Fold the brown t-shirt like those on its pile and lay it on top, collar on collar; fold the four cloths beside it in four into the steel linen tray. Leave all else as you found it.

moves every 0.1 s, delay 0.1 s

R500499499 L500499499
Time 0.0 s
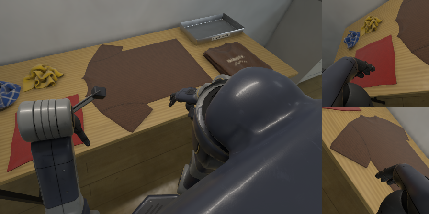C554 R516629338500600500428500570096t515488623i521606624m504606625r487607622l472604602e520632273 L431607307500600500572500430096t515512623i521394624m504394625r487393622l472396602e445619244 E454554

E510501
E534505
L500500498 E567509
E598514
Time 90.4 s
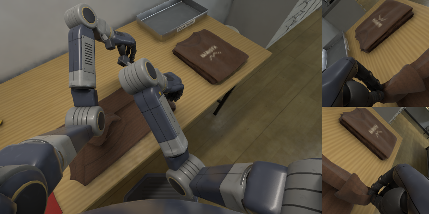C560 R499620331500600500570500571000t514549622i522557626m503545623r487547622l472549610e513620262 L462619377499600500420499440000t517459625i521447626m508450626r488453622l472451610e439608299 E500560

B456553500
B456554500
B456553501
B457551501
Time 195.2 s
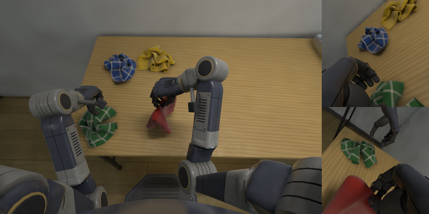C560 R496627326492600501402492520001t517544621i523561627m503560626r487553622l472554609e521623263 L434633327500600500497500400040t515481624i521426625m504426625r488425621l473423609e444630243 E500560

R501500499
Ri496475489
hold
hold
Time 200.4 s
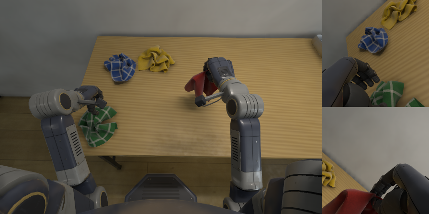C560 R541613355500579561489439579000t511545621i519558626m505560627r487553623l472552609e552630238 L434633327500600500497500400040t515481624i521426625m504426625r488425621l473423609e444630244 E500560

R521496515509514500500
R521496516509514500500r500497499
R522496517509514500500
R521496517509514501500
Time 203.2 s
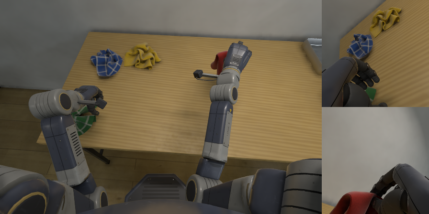C560 R566610375535558574524418552000t510546621i519558626m504561627r487552623l472552609e526627251 L434633327500600500497500400040t515481624i521426625m504426625r488425621l473423609e444630244 E500560

B491442514
B491439515
B490437516
B490435516
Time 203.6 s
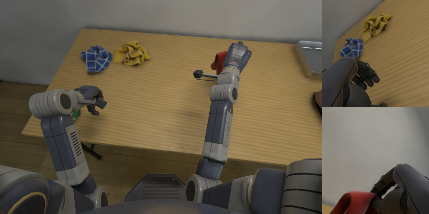C560 R566610375535558574524418552000t510546621i519558626m504561627r487552623l472552609e526627251 L434633327500600500497500400040t515481624i521426625m504426625r488425621l473423609e444630243 E500560

B490432517
B490430518
B489429518
B489427518
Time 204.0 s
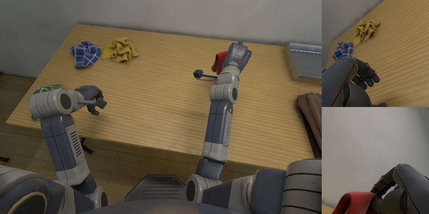C560 R566610375535558574524418552000t510546621i519558626m504561627r487552623l472552609e526627251 L434633327500600500497500400040t515481624i521426625m504426625r488425621l473423609e444630243 E500560

B489426518
B490426518
B490426518
B489426518
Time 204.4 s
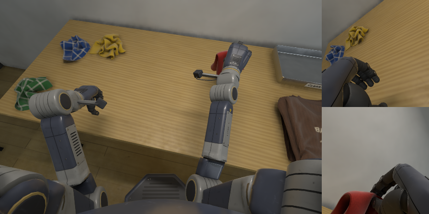C560 R566610375535558574525418552000t510546621i519558626m504560627r487552623l472552609e526627251 L434633328500600500497500400040t515481624i521426625m504426625r488425621l473423609e444630244 E500560

B489427518
B489428518
B489428518
B490430518
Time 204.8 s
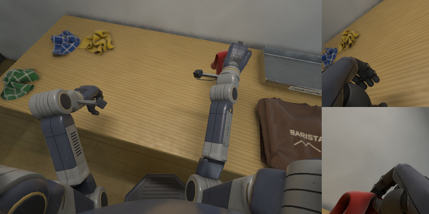C560 R566610375535558574525418552000t510546621i519558626m504560627r487552623l472552609e526627251 L434633327500600500497500400040t515481624i521426625m504426625r488425621l473423609e444630244 E500560

B490432517
B490434516
B490435516
B491438516
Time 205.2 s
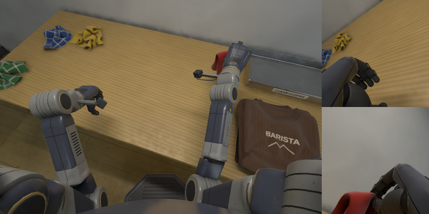C560 R566610375535558574525418552000t511546621i519558626m504560627r487552623l472552609e525627251 L434633327500600500497500400040t515481624i521426625m504426625r488425621l473423609e444630244 E500560

B492441515
B492445513
B492448513
B492452512
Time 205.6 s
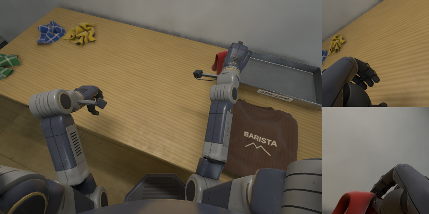C560 R566610375535558574525418552000t511546621i519558626m504560627r487552623l472552609e525627251 L433633327500600500497500400040t515481624i521426625m504426625r488425621l473423609e443630243 E500560

B493456511
B494460510
B495463509
B495468508
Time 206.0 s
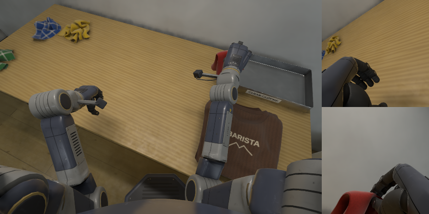C560 R566610375535558574525418552000t511546621i519558626m504560627r487552623l472552609e525627251 L433633327500600500497500400040t515481624i521426625m504426625r488425621l473423609e443630244 E500560

B495473507
B496477506
B497482504
B498487503
